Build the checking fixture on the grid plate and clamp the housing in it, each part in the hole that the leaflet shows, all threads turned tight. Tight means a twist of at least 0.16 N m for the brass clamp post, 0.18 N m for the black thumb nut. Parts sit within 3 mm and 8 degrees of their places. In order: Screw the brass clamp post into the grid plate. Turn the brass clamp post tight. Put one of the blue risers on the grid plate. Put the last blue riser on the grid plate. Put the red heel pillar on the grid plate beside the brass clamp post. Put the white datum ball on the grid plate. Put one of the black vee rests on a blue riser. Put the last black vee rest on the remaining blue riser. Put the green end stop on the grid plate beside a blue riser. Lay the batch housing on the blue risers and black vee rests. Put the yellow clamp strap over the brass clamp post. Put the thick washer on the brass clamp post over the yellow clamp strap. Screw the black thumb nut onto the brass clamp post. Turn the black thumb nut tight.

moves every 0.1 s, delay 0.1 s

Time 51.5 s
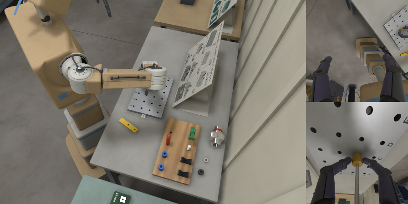C557 R495791464505594534401500513025t500480646i500521646e503688400 L431703537500600500555500416126t500575646i500426647e380630555

Rt500504499i500493498
Rt500514494i500478491
Rt500522490i500467484
R498498500500508500500t500522489
R498498500500522500500t500521490
R497498500500532500500t500520491i500471486
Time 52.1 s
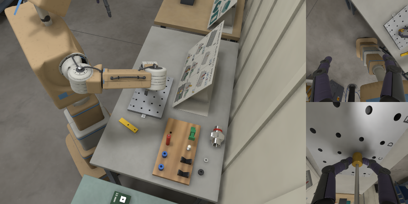C557 R495791465506594534402500518019t500482645i500518645e503689399 L431703537500600500555500416126t500575646i500426647e380630555

R497498500500535500500
R497498501500536500500i500472487e493509522
R497498501500536500500t500519491
R497498501500536500500
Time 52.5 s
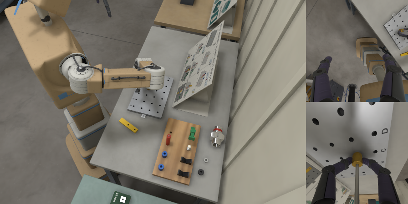C557 R495791465521594527421500562019t500483645i500518646e501693405 L431702537500600500555500416126t500575646i500426647e380630555

R498498501500536500500e487509530
R498498501500529500500
R498498501500514499500
Rt500519492i500473488
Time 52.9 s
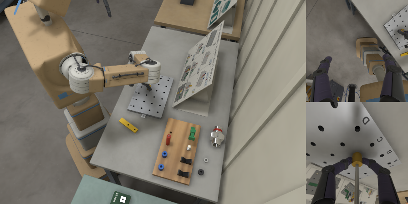C557 R495791465530594514458500591019t500482645i500518645e497696415 L431703537500600500555500416126t500575646i500426647e380630555

R499498499500501500500
hold
R499498500500509500500
R499498501500523500500i500474488
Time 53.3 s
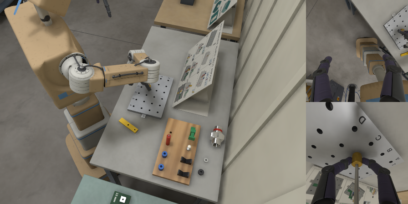C557 R495791465531594513461500592019t500482645i500518645e496697416 L431703537500600500555500416126t500575646i500426647e380630555

R498498501500524500500i500475489e489502521
R498498500500514500500t500519492
hold
hold
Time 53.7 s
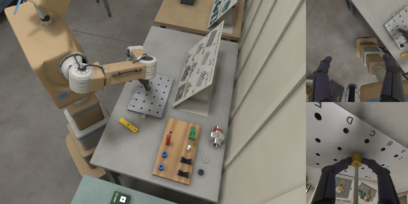C557 R495791465534594505486500599020t500481646i500517645e493698422 L431703538500600500555500416126t500575646i500426647e380630555

Rt500519492i500476490
R498498500500509500500e496496510
R498499500500522500500e489492523
R497499501500524500500e488491524
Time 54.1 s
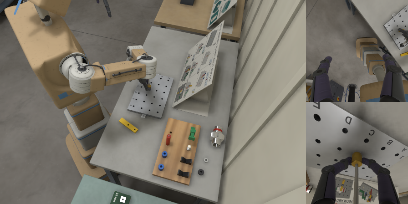C557 R495791465534594503491500600020t500481646i500517645e492697423 L431703537500600500555500416126t500575646i500426647e380630555

R497498501500515500500t500518492i500477490
Ri500478491
hold
Ri500479491
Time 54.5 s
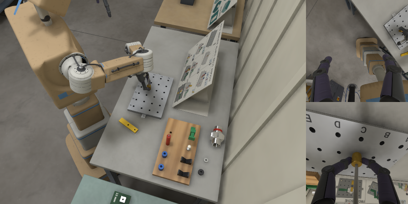C557 R495791465534594495513500599019t500481646i500517645e489695429 L431703538500600500555500416126t500575646i500426647e380630555

Rt500509497i500489497
Rt500499500i500499500
Rt500498500i500502500
Rt500497500i500504500
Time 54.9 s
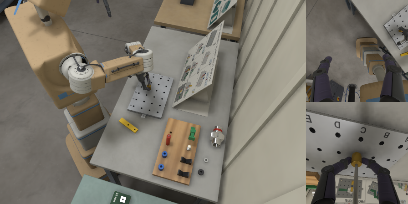C557 R495791465534594495513500599022t500479646i500518646e489695429 L431703537500600500555500416126t500575646i500426647e380630555

Rt500494499i500508500
Rt500493499
Rt500496500
hold
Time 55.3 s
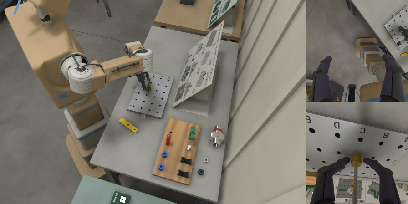C557 R494791465534594495514500599036t500472646i500525646e489695430 L431703538500600500555500416126t500575646i500426647e380630555

Ri500502501
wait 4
R500499498
hold
hold
hold
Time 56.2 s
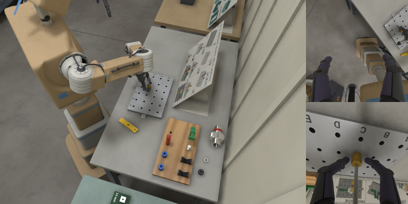C557 R495791465534594495514500599039t500472646i500527647e489695429 L431703538500600500555500416126t500575646i500426647e380630555

R500489498e502489501
R501477498t500498500i500502500e505477501
R507466493502501501500e510463496
R515460485503504502500e515453486
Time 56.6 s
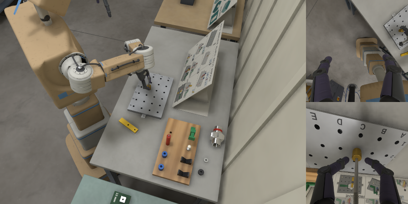C557 R495785465534594496513500599040t500471646i500528647e490690430 L431703538500600500555500416126t500575646i500426647e380630555

R528458472504506503500e522454466
R537461461505508505500
R539468454506509506500
R539473448507510507500
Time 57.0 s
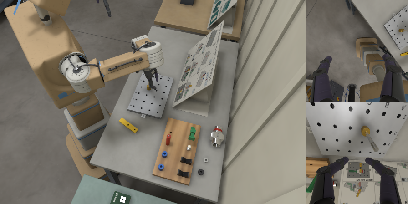C557 R508768453529596500523494597042t500470646i500529647e499672416 L431703538500600500555500416126t500575646i500426647e380630555

R536479445507511507500
R533482442507512507500
R528486439507512508500
R524488437507513508500
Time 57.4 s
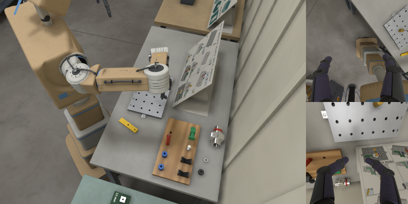C557 R523760429519598506539487591042t500470646i500529647e504667382 L431703537500600500555500416126t500575646i500426647e380630555

R518492435507514509500
R513495432507514509500
R507498432506513509500
R502500432505513510500
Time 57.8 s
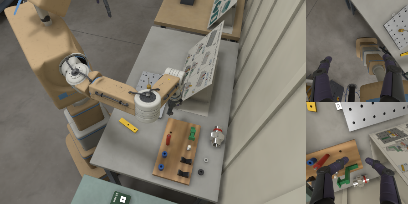C557 R531758402508599515558484580042t500470646i500529647e496670354 L431702537500600500555500416126t500575646i500426647e380630555

R496503433505514510500
R491506435505513510500
R485510434504513510500
R481514437503512509500
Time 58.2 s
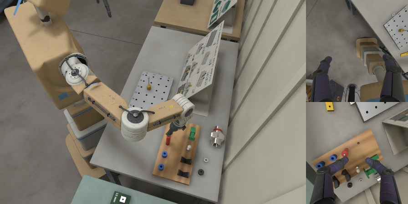C557 R529760373496597523574487566042t500470646i500529647e485675338 L431702537500600500555500416126t500575646i500426647e380630556

R476518440502511509500
R474521445502509508500
R473524451502508507500
R475527459501506506500
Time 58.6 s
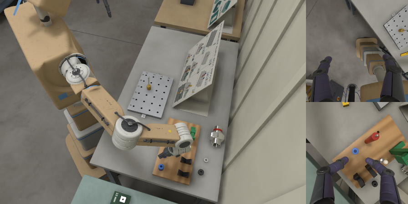C557 R519769348488595529585495553042t500470646i500529647e479678333 L431702537500600500555500416126t500575646i500426647e380630556

R481526473500504504500
R486525483500503503500
R491521490
R495514496500501500500
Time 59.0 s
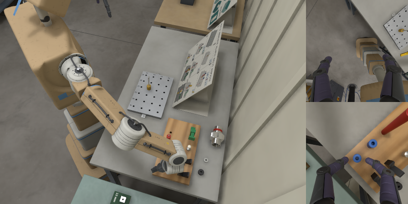C557 R512781337483594531588500548042t500470646i500529647e480681334 L431702537500600500555500416126t500575646i500426647e380630556

R497506499
hold
hold
hold
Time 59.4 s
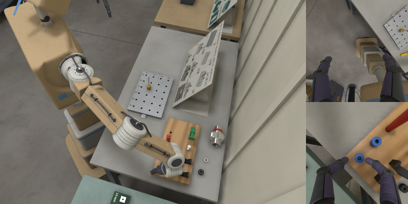C557 R512784336483594531588500547042t500470646i500529647e481683334 L431702537500600500555500416126t500575646i500426647e380630556

hold
hold
R498498502
hold
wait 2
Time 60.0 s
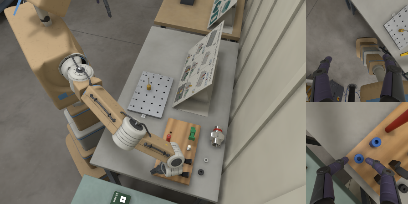C557 R512784337484594531588500547042t500470646i500529647e480683334 L431702537500600500555500416126t500575646i500426647e380630556

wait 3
R501499503
R503502505499499500500
R502506504
R499510502t500506500i500493500
R498512501t500504500i500497500
